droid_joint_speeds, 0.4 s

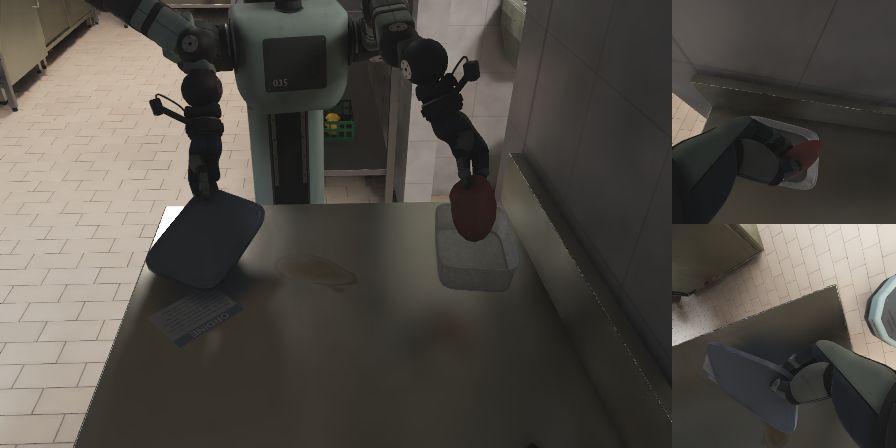R joints 140 34 41 114 49 9 150, 586 -226 957, 97 10 -23, -20 -20 -96, 0, tips 13 34 104, 17 45 105, 4 44 105, -10 41 101. L joints 123 -13 -2 41 23 -51 121, 746 171 1023, 78 -23 -58, 20 -79 58, 5, tips 13 -28 104, 18 -46 105, 4 -46 105, -10 -41 102. Torso joints 619. Camera 1465 -193 1471, -81 18 -55, 21 98 0

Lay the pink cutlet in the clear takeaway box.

[0.00, 0.00, 0.00, 0.01, 0.00, 0.00, 0.00, 1.00, 0.000, 0.000, 0.000, 0.000, 0.000, 0.000, 0.000, 0.000, 0.000, 0.000, 0.000, 0.000, -0.10, 0.02, 0.11, 0.19, 0.04, 0.30, 0.03, 1.00, 0.000, 0.000, 0.000, 0.000, 0.000, 0.000, 0.000, 0.000, 0.000, 0.000, 0.000, 0.000, 0.000]
